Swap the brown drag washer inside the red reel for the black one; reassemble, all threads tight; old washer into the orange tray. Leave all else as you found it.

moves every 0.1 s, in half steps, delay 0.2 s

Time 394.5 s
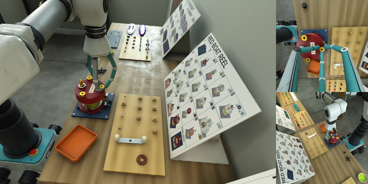C542 R471605368500600500582500443014t500486699i512506700m488507699e440541283

R496498500500604500500t500510497i479496492
R497496501500610500500e499490497
R497496501500580500500m514487493
R496496500498544499500
Rt500510497i483493494m509487495
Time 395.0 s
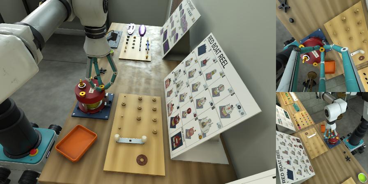C542 R471605368500600500534500406013t500486699i510509699m491508698e439540282

Rt500511497i482492493m510486495
R497498501500502500500
hold
hold
hold
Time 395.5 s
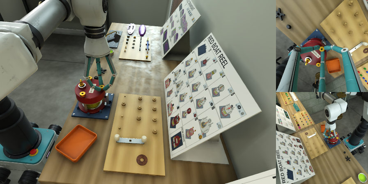C542 R471605368500600500527500404013t500486700i510508699m491508699e440539282

Rt500512496i482491493m509486494
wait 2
R497496503t500507498i490495496m505492497
R497496503500492500500t500501500i499500500m500499500
R499494504500452500500t500499500i501501500m499500500
R499496504500406500500t500498500i501501500m499500500
R499498504500370500500t500498500i501501500m498501500
R497500501500362500500t500497500i502500500m498501500
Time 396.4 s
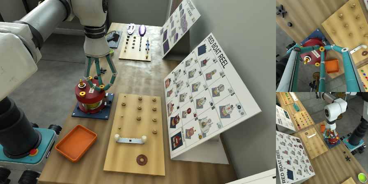C542 R471604368500600500548500412017t500484700i512510700m489508699e440540283

R497500501500398500500t500498500
R497500501498444499500
R499498502
hold
R499496502500500500500
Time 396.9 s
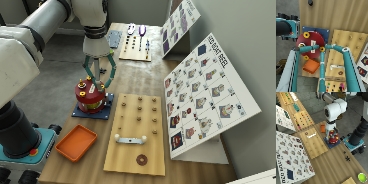C542 R471605368500600500591500458021t500481700i514510700m487509699e440542283

Ri501500500m498500500
Rt500506500i495496500m503496501
Ri495496500
Rt500506500i499498500m504497500
Rt500503499i496497498m504497498
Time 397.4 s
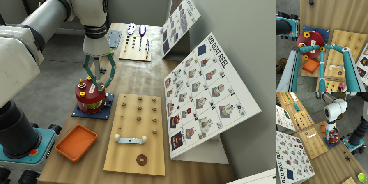C542 R471605368500600500591500459016t500485700i513508701m488507701e440542283

Rt500507497i489493496m510494496
Rt500510496i486491494m513493494
R497498503500526500500m512493495e499492497
R497498503500572500500t500509497i487492495
R497498503500616500500
R497498503500640500500m510491496
R499498502500622500500i484495495
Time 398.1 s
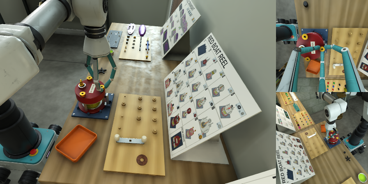C542 R471605368500600500574500432014t500487699i514506700m490508699e440541283

R499498502500578500500i482498494m508490496
R497498501500536500500t500510497i482501495m508487496
Ri481503495m509485495
Rt500511496i479503494m510483494
Rt500512496i477503493m511481493
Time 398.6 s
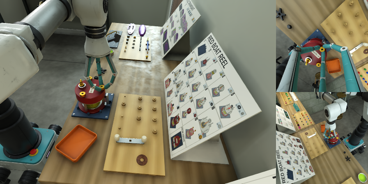C542 R471605369500600500527500404013t500487699i514502700m492510700e440540283

Rt500509497i483502495m510488495
Rt500503499i494501499m503495499
Rt500499500i501500500m499500500
Rt500498500i501501500m499500500
Rt500498500i501502500m498501500
Rt500498500i501502500m497501500
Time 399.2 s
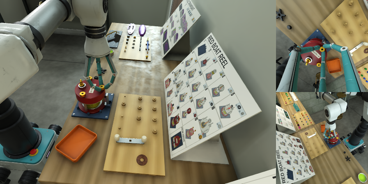C542 R471605368500600500527500404015t500486699i515502700m491511700e440540282

Rt500495500i504505500m494502500
Rt500490500i508509499m489503500
Rt500488500i509509500m488504500
Ri506506500m491502500
Ri502503500
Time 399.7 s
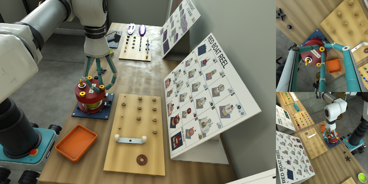C542 R471605368500600500527500404034t500476699i522510699m481513700e440540282

hold
R499496502
R499492502
R499486502
R497470503
R498454506498494499500
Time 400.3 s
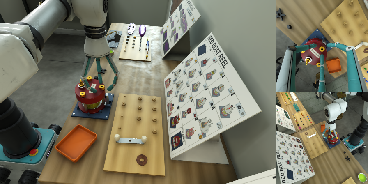C542 R471604368500600500527500404046t500470699i526514700m475515700e440540282

R496434516498466499500e503464514
R492426533500432500500e508460529
R483440573500396500500
R474466614500374500500
R467490644498362499500
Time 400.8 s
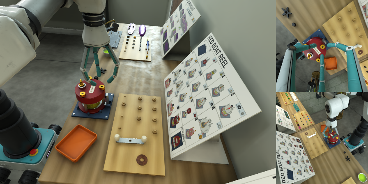C542 R471595370500600500542500409046t500471699i526514700m475515700e440535285

R467498654500358500500
R464498655500356500500
R465500654500356500500
R466512652500356500500
R465530647500356500500e507522633
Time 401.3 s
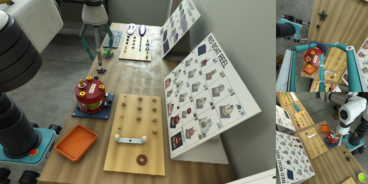C542 R465591400500600500600500493046t500470699i526514700m475515700e449535315

R470562630502356501500e501538614
R475594604502356501500e498554589
R484622569502358501500
R489630539503364499500
R494612517503388499500
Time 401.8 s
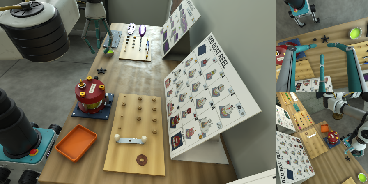C542 R459602427499600499556501583046t500470699i526514700m475515700e450543338

R496582505501418498500
R497546501501452498500
hold
hold
hold
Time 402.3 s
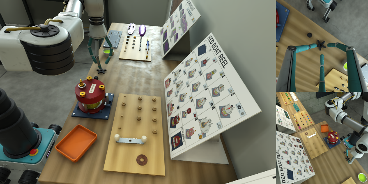C542 R458621431500600499495501600046t500470699i526514700m475515700e449552339

hold
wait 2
R497520501
R498538499500498500500
R498544499
R499532502
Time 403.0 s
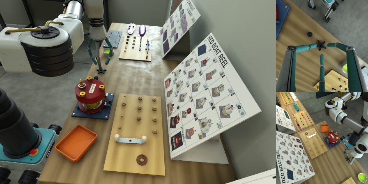C542 R458622430500600500492500600046t500470699i526514700m475515700e449553339

R499518502
R497510501
hold
hold
Rt500502500i497499500m503498500
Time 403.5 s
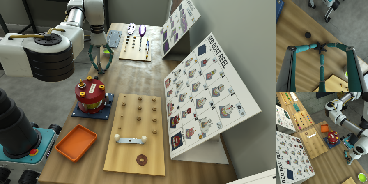C542 R458629430500600500491500600046t500470699i526514700m475515700e449557339

Rt500505500i496498500m504497500
Ri496498500
Rt500504500i496498500m504497500
Rt500504500i496498500m504497500
Rt500504500i496498500m505497500
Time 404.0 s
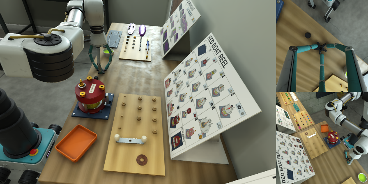C542 R458629430500600500491500600038t500475699i522513699m478513700e449557339

Rt500505500i496498500m505498500
Rt500499500i496497500m505497500
Ri496497500m505497500
Ri496497500m505497500
Ri496497500m505497500
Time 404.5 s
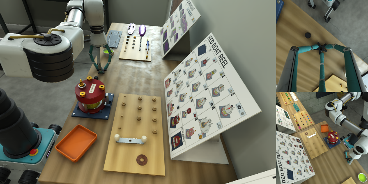C542 R458629430500600500491500600027t500477700i516510700m484510700e449557339

Ri496497500m505497500
Ri495497500m505497500
Ri495497500m505496500
Ri495497500m505496500
Ri495496500m505496500
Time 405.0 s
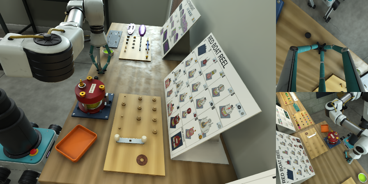C542 R458629430500600500491500600021t500476700i511507700m489507700e449557339

Rt500504499i496497498m504497498
Rt500508498i491495496m509494496
Rt500509497i491494495m510494495
R497500501t500508498
R497498501
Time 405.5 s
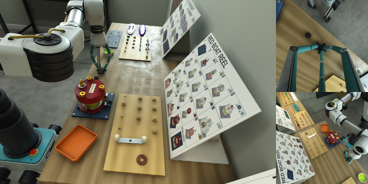C542 R458629430500600500491500600017t500477699i509506700m491506700e449557339

R497494501
R497488501
R499482502
R499474502500496500500
R499448502500472500500e504466501
R497416501500442500500e504446501
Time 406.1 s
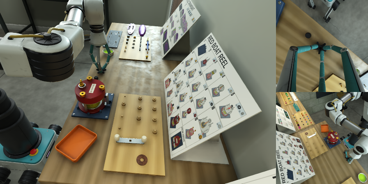C542 R458627430500600500491500600017t500477699i509505699m491506699e449556339

R497382497500412500500
R496362488500392500500
R494360466500382500500
R492370437498378499500e501420442
R487400401498376499500e499426408
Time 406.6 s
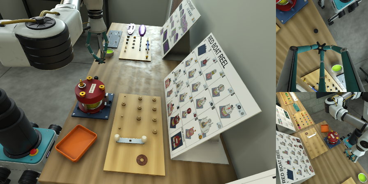C542 R458610430500600500451500587017t500477699i509505699m491506699e450546338

R484428374497376501500e496450381
R482462356497376501500e490470359
R483482348499376502500e481482349
R481494347499376502500e472498348
R479496347497378501500e465518350
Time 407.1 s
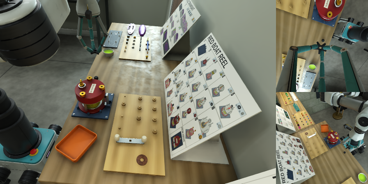C542 R456591410501600500401501517017t500477699i509505699m491506699e449533319

R482500352497380501500e454506356
R483504359497384501500e446504362
R486510390497404501500e452506392
R488518425497430501500e466518427
R493516463497460501500
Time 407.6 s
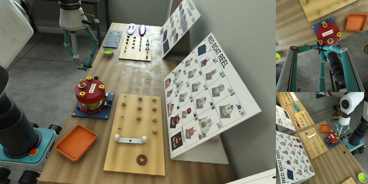C542 R453590377500600501424501435016t500477699i509505699m491506699e441533287

hold
hold
hold
hold
hold
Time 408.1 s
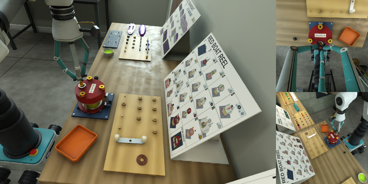C542 R451593367500600500448500414016t500477699i509505699m491506699e437535279

hold
hold
Ri492496497m508494497
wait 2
R500506504
R502514505
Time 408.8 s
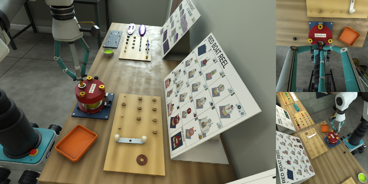C542 R451593367500600500448500415017t500477699i509506699m491506700e437535279

R500520504
R501518503
R499514502
R499514502501500498500
R497514503
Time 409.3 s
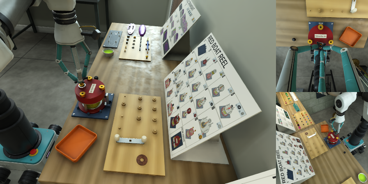C542 R452596368500600500448499415017t500477699i509506699m491506700e437537279

R497514503
R497512503
R499510502
R499508502
R499504502500508500500
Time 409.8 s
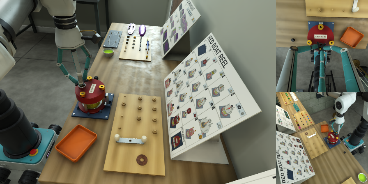C542 R452600368500600500448500415017t500477699i509506699m491506700e437539278

R497502503500546500500
R496500505500590500500
R495500507500626500500e497486497
R497500507500640500500i493494497m509494496e497480501
R499500508500646500500e497478501
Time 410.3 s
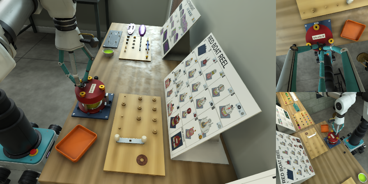C542 R451601368500600500419500441017t500477699i509506699m491506700e437539278

R499500508500646500500e499480504
R502498507500646500500
R504500506500646500500
R504500506500646500500
R505500504498648499500e499478504
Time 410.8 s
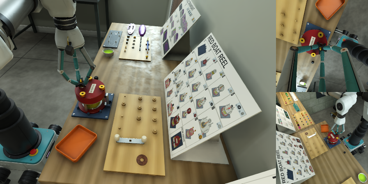C542 R451601370500600500405500530017t500478699i509506699m491507700e437535279

R506500502500648500500
R506500502500648500500
R506500500500646500500
R507500498499646502500e496478500
R506500496499646502500
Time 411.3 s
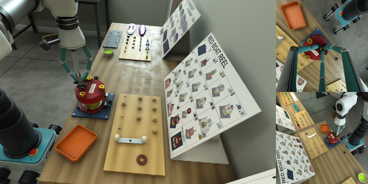C542 R452601371501600500489500599017t500479699i510507699m492508699e437530280

R506498496500646500500t500505499i491494497m507491497
R505500493500646500500
R503500493500646500500e490478492
R501500492500646500500
R499500491500648500500i489496496m505491497
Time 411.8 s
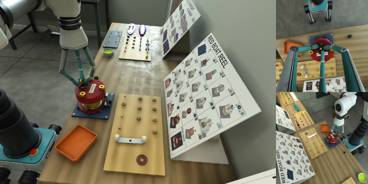C542 R454601370500600500574500567017t500478699i511506700m493507699e436527280

R498500493500648500500
R497500492500646500500e490478494
R494500493500646500500
R494498493500638500500
R493500495500600500500
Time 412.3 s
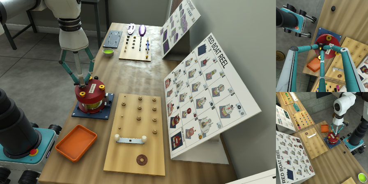C542 R454601369500600500595500469016t500477699i510505699m492506699e435522279

hold
hold
R497498501
hold
hold
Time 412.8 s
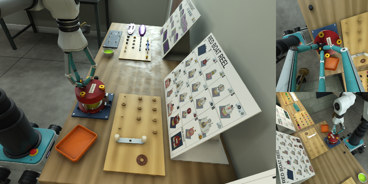C542 R454601368500600501566500425017t500477699i510505699m492505699e433519278

Rt500504499i495499499m503497499
R497496501t500500499i500500501m501500500
R497486501t500499500i501500500m499500500
R497476501498494499500t500499500i501501499m498501499
R495476502498454499500t500498500i501501499e497494501
R495484502500410500500t500495500i507504500m493504500e498506493
R493494502499374502500t500490500i514508500m485508500
R494496500499360502500t500493500i512507500m486507500
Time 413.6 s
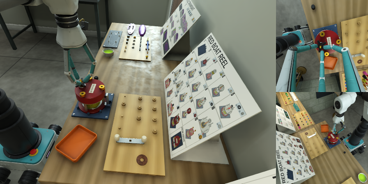C542 R453598368501600500575499434022t500474699i512507699m490507699e433518279

R491498501500356500500t500498500m491505500
R493498502500356500500t500503500
R493498502500356500500t500504500e503524493
R494498500498354499500t500503500
R495498502498354499500
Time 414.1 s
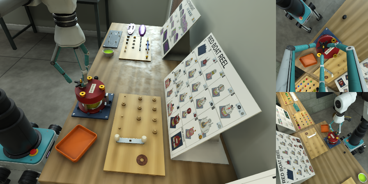C542 R452597367500600500596500527047t500468699i525514699m475515699e434523278

R495498502500354500500
R497500501500356500500e503528497
R499498502500356500500
R499498502498356499500
R499498504498354499500
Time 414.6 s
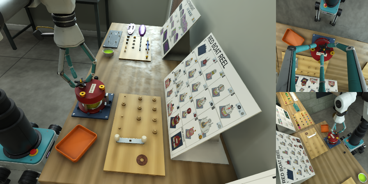C542 R451598367500600500525500597046t500470699i525514699m475515699e435528277

R499498504500354500500e503522499
R497498501500354500500
R497498501500356500500
R497500501500356500500
R499498504498356499500e504522501
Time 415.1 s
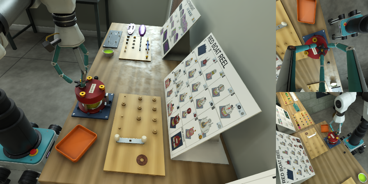C542 R452597367500600500428500570046t500470699i525514699m475515699e436532278

R499498504500354500500
R497498503500354500500
R497498501500354500500e501520498
R497498501500356500500
R499498502501362498500
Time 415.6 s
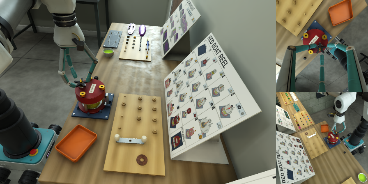C542 R451598367500600500404500473046t500470699i525514699m475515699e437537278

R497506501501402498500
R497516501500446500500
R497520501
R499518504
R499512504
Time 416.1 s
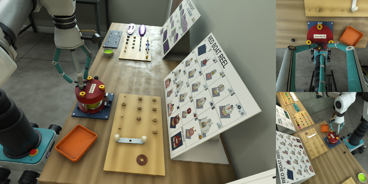C542 R451599367500600500448500415046t500470699i525514699m475515699e437542278

hold
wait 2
Rt500502500i498499500m501499500
Rt500504500i496498500m503498500
Rt500504500
Rt500499500i496498500m503498500
